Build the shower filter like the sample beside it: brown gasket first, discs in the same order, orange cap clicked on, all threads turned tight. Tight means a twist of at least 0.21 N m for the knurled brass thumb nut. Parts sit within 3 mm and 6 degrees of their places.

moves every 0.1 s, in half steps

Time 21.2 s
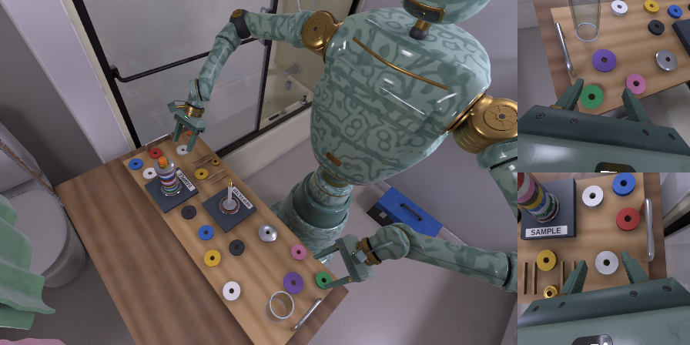C554 R447679405468585458421501561063e495600486 L563677296434574486479500598070e659604279

L512512480
hold
hold
hold
hold
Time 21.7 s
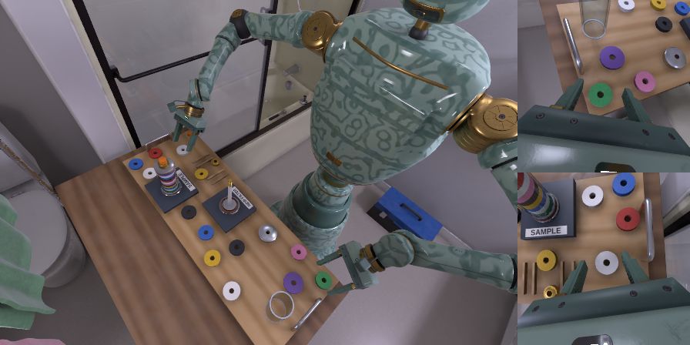C554 R447679405468585458421501561063e495600486 L564679293434574485479500598070e661603279

L500510500500500500492
L500520498
L502524498
L502520500
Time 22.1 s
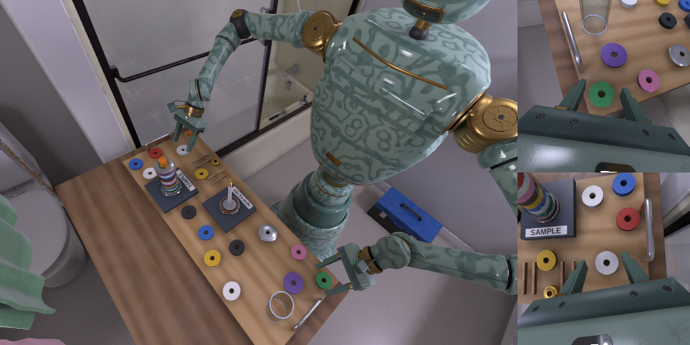C554 R447679405468585458421501561063e495600486 L564683293434574485479500598062e660605280

L502512500
hold
hold
hold
